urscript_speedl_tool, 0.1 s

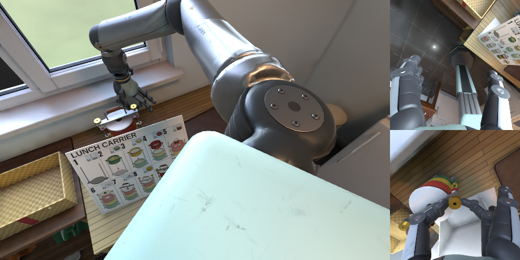R -267 598 560, 0 100 1, 100 0 2, 21, tips 0 -20 145, 23 87 141, 0 18 146, -23 78 145. L -432 281 -28, 0 100 0, 50 0 87, 126, tips 0 76 145, 23 -74 147, 0 -74 147, -23 -74 147. Base. Head -60 54. Camera 1598, 0 81 58, 100 0 0

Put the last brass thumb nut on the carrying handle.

speedl(in_tool([0.000, 0.002, 0.032, -0.09, -0.01, 0.00]), a=5) # right
rq_move(243) # right
set_thumb([0.000, 0.000, 0.000]) # right
set_index([0.000, 0.000, 0.000]) # right
set_middle([0.000, 0.000, 0.000]) # right
set_ring([0.000, 0.000, 0.000]) # right
speedl(in_tool([0.000, 0.000, 0.000, 0.00, 0.00, 0.00]), a=5) # left
rq_move(0) # left
set_thumb([0.000, 0.000, 0.000]) # left
set_index([0.000, 0.000, 0.000]) # left
set_middle([0.000, 0.000, 0.000]) # left
set_ring([0.000, 0.000, 0.000]) # left
set_base([0.000, 0.000, 0.00])
set_head([0.00, 0.00])
